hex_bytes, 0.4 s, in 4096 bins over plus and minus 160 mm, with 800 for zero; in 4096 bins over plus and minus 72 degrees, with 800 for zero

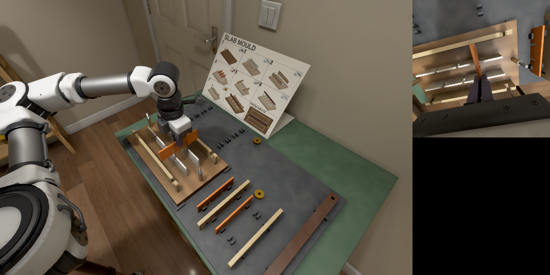R -108 463 401, -1 100 0, 64 0 -77, 4. Base. Camera 596, -3 74 67, 100 4 0

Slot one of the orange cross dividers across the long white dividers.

8017FA84C800800800FF5800800800
